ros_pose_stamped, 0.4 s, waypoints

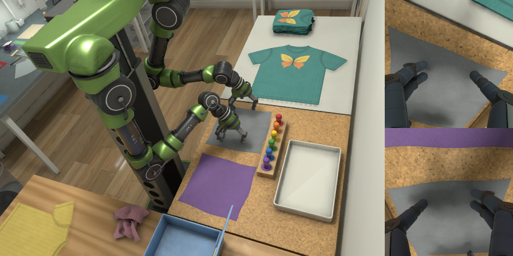R 303 66 38, -1 0 -100, -100 -1 1, 74, tips 0 -46 145, 12 45 147, -12 45 147. L 300 258 38, -1 0 -100, 96 28 -1, 74, tips 0 46 145, 12 -45 147, -12 -45 147. Camera 664 -714 1096, -39 56 -73, 91 37 -20
right_pose: {position: {x: 0.3029, y: 0.0660, z: 0.0384}, orientation: {x: 0.712, y: -0.702, z: -0.003, w: 0.002}}
right_gripper: {position: 0.0738}
right_thumb: {thumb_x: 0.0000, thumb_y: -0.0461, thumb_z: 0.1452}
right_index: {index_x: 0.0115, index_y: 0.0449, index_z: 0.1468}
right_middle: {middle_x: -0.0115, middle_y: 0.0448, middle_z: 0.1467}
left_pose: {position: {x: 0.2999, y: 0.2577, z: 0.0379}, orientation: {x: -0.601, y: -0.799, z: 0.003, w: 0.005}}
left_gripper: {position: 0.0735}
left_thumb: {thumb_x: 0.0000, thumb_y: 0.0458, thumb_z: 0.1453}
left_index: {index_x: 0.0115, index_y: -0.0448, index_z: 0.1468}
left_middle: {middle_x: -0.0115, middle_y: -0.0450, middle_z: 0.1468}

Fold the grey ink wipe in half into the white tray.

right_pose: {position: {x: 0.3020, y: 0.0673, z: 0.0160}, orientation: {x: 0.714, y: -0.700, z: -0.004, w: 0.004}}
right_gripper: {position: 0.0741}
right_thumb: {thumb_x: 0.0000, thumb_y: -0.0463, thumb_z: 0.1452}
right_index: {index_x: 0.0115, index_y: 0.0453, index_z: 0.1469}
right_middle: {middle_x: -0.0115, middle_y: 0.0455, middle_z: 0.1466}
left_pose: {position: {x: 0.3000, y: 0.2596, z: 0.0163}, orientation: {x: -0.597, y: -0.802, z: 0.008, w: 0.002}}
left_gripper: {position: 0.0742}
left_thumb: {thumb_x: 0.0000, thumb_y: 0.0457, thumb_z: 0.1451}
left_index: {index_x: 0.0115, index_y: -0.0455, index_z: 0.1468}
left_middle: {middle_x: -0.0115, middle_y: -0.0453, middle_z: 0.1468}
